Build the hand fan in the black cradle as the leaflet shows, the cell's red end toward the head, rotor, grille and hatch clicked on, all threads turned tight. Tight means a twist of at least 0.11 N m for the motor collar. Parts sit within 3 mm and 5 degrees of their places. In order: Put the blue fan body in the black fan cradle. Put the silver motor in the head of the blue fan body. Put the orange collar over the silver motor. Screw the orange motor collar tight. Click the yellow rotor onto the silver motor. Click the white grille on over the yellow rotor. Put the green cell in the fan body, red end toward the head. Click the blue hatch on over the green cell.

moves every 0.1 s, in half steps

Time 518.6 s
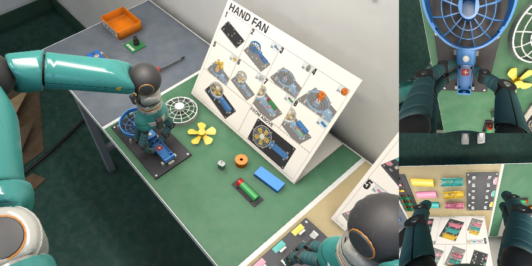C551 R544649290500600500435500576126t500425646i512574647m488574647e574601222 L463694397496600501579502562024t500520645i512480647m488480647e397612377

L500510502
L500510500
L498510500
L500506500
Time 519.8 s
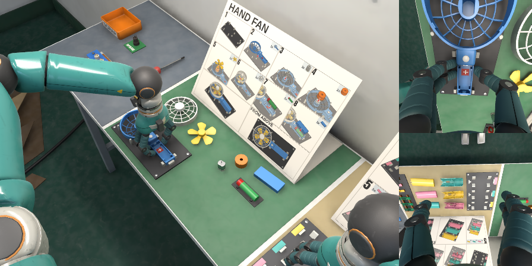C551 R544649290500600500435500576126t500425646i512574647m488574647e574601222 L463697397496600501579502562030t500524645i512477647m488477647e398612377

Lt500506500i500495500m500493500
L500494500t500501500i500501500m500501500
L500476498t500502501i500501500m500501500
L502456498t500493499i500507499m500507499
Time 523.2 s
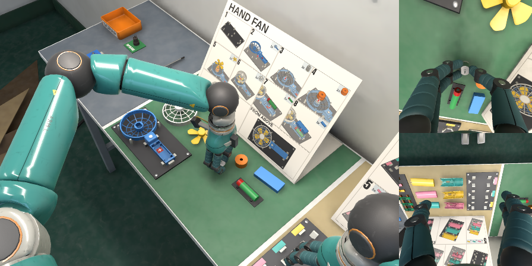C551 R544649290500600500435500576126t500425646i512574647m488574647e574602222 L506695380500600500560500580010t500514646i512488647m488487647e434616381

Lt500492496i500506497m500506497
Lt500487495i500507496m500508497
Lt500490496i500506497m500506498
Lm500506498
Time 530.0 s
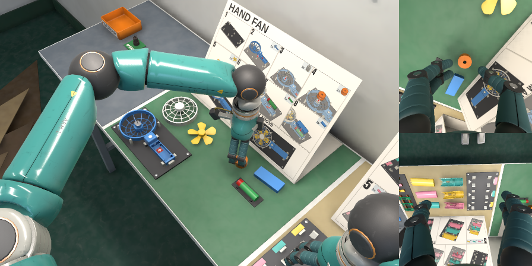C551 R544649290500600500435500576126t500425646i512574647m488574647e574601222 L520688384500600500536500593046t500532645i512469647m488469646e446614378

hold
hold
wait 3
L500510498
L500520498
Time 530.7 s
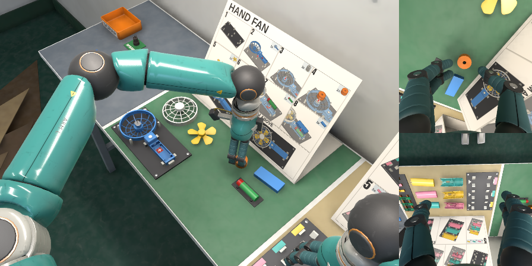C551 R544649290500600500435500576126t500425646i512574647m488574647e574601222 L520689384500600500537500593046t500532645i512469647m488469646e446615378

L500528498
L500532500t500497500i500504500m500504500
L500530500t500496500i500505500m500505500
L500526500t500496500i500505500
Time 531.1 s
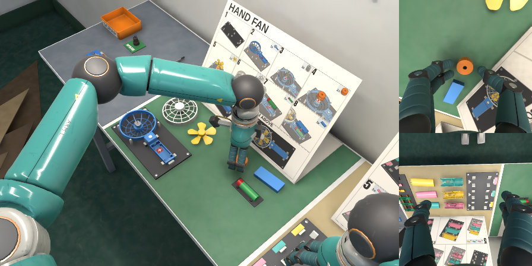C551 R544649290500600500435500576126t500425646i512574647m488574647e574601222 L520695383500600500537500593042t500530645i512472647m488472646e447618379

L500518500t500496500i500505500m500505500
L500510500t500496500i500505500m500505500
Lt500496500i500505500
Lt500496500i500505500m500505500
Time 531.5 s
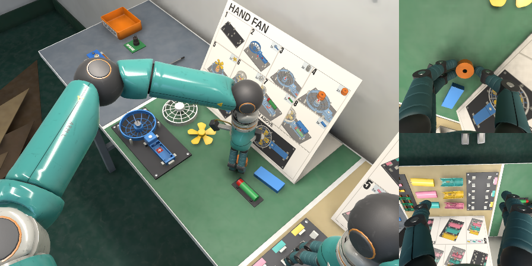C551 R544649290500600500435500576126t500425646i512574647m488574647e574601222 L520698383500600500537500593031t500526645i512477647m488477646e447619379

Lt500496500i500505500m500505500
Lt500496500i500505500
Lt500499500i500501500m500501500
Lt500494498i500505498m500504498
Lt500489496i500508497m500508497
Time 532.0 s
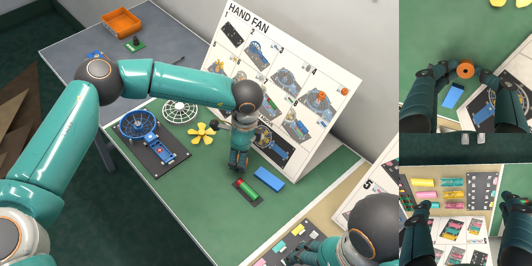C551 R544649290500600500435500576126t500425646i512574647m488574647e574601222 L520698383500600500537500593027t500524646i512480647m488480647e447619379

Lt500487496i500510497m500509497
Lt500487496i500510497
Lm500509498
L498498500
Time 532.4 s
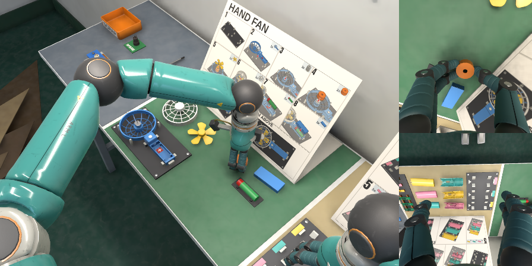C551 R544649290500600500435500576126t500425646i512574647m488574647e574601222 L520698383500600500537500593025t500522645i512481647m488481646e447619379

L492484503500496500500m500509497
L483468508500490500500
L458464520500476500500
L433470529500462500500
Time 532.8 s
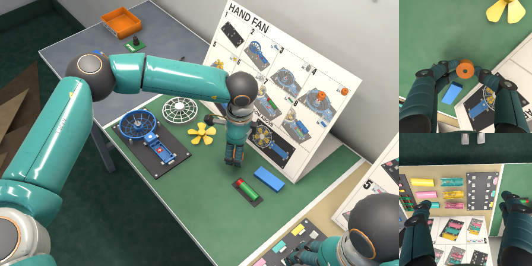C551 R544649290500600500435500576126t500425646i512574647m488574647e574601222 L515693386500600500528500596024t500522645i512481647m488481646e442616380

L416476536500452500500e421472511
L412480538500444500500
L414484538500440500500
L416488538500436500500
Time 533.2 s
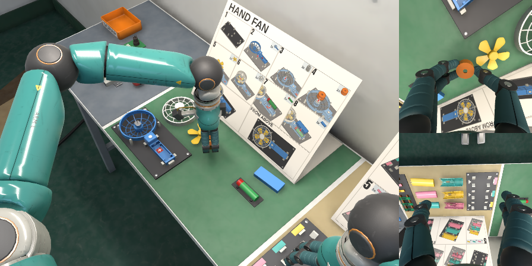C551 R544649290500600500435500576126t500425646i512574647m488574647e574601222 L497688394501600500488500599024t500522645i512481647m488481646e424611381

L416488536498434500500
L418488535498436502500
L418488537500436502500
L416488538500436500500
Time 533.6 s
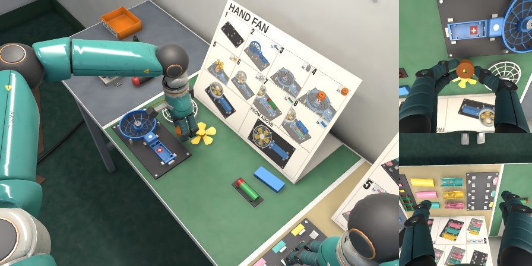C551 R544649290500600500435500576126t500425646i512574647m488574647e574601222 L479685402500600500443500582024t500522645i512481647m488481646e409610380

L412486538500438500500
L412486538500442500500
L412492538500446500500
L414498538500454502500
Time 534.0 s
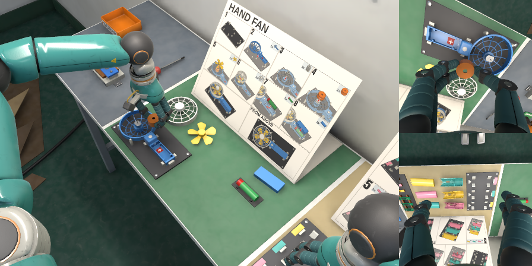C551 R544649290500600500435500576126t500425646i512574647m488574647e574601222 L460683410501600500413500550024t500522645i512481647m488481646e394609375

L432508532500470502500
L458516520500486500500
L479516509
L494508503
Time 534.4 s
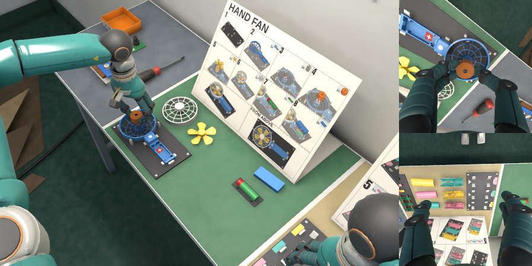C551 R544649290500600500435500576126t500425646i512574647m488574647e574601222 L449685415500600500407500536024t500522645i512481647m488481646e389609373

hold
hold
hold
L500502500
hold
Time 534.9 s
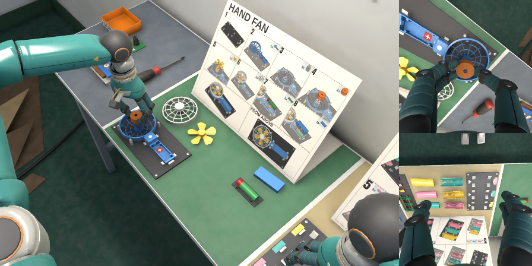C551 R544649290500600500435500576126t500425646i512574647m488574647e574601222 L449686415500600500407500537024t500522645i512481647m488481646e389609373

L500500500
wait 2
L498504500498500498500
L496508501496498499500
L496514501
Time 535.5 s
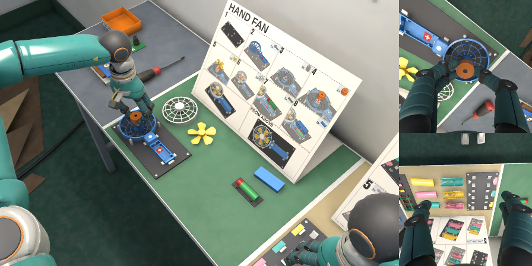C551 R544649290500600500435500576126t500425646i512574647m488574647e574601222 L449686415501600499407501536024t500522645i512481647m488481646e389609373

L500518500
L500520500
L500520500
L500518500
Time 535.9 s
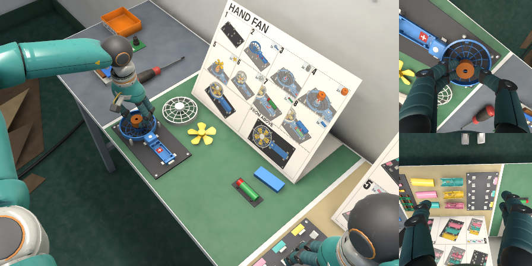C551 R544649290500600500435500576126t500425646i512574647m488574647e574601222 L449690415501600498407501536024t500522645i512481647m488481646e390610374

L500514500
L500510500
L500506500500504500500
L500502500500526500500
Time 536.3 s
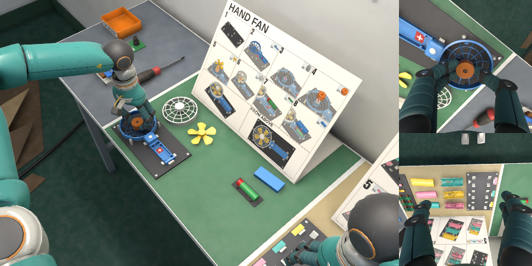C551 R544649290500600500435500576126t500425646i512574647m488574647e574601222 L449693415500600498407501537024t500522645i512481647m488481646e390611374

L500500500500550500500
L500502500500580500500e504494499
L500502500500604500500
L500500500500616500500
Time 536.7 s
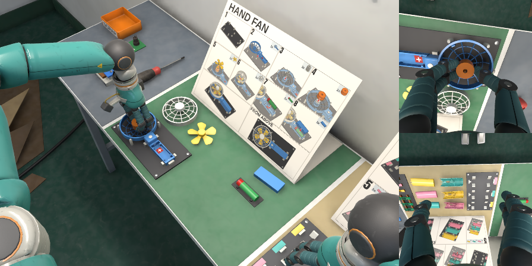C551 R544649290500600500435500576126t500425646i512574647m488574647e574601222 L449693415500600498441501581024t500522645i512481647m488481646e391610374

L500500500500616500500
L500500500500618500500
L500500500500618500500
L502502500500620500500
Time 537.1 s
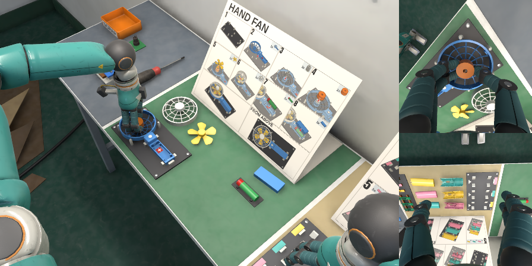C551 R544649290500600500435500576126t500425646i512574647m488574647e574601222 L449693415499600499523501597024t500522645i512481647m488481646e391611375

L502500500500618500500
L500500498500616500500
L500500500500616500500
L500500500500618500500e500494498
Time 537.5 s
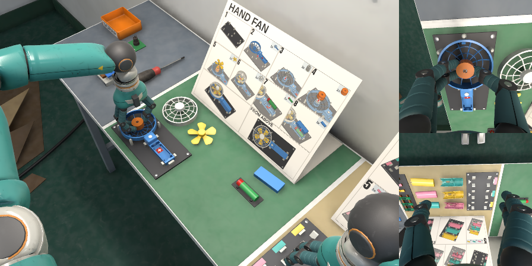C551 R544649290500600500435500576126t500425646i512574647m488574647e574601222 L449693415499600500584501554024t500522645i512481647m488481646e391611374

L500500500500618500500
L500500500500618500500
L498502498500618500500
L498500498500618500500
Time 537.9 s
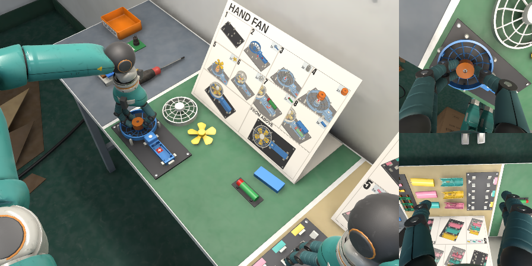C551 R544649290500600500435500576126t500425646i512574647m488574647e574601222 L449693415500600501592501461024t500522645i512481647m488481646e390610374

L498500500500618500500
L500500500500618500500
L500500500500618500500
L500500500500618500500
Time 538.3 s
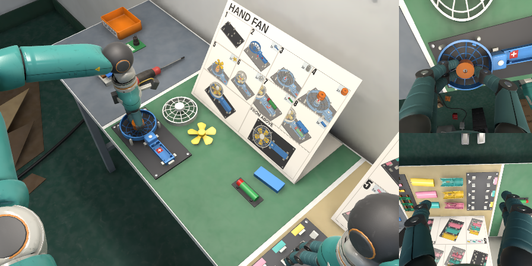C551 R544649290500600500435500576126t500425646i512574647m488574647e574601222 L449693415501600501528501404024t500522645i512481647m488481646e389611374

L500500500500614500500t500491497i500508497m500506498
L500500500500594500500t500497499i500503499m500502499
L500500500500568500500t500501500i500499500m500499500
L500500500500536500500t500502500i500498500m500498500
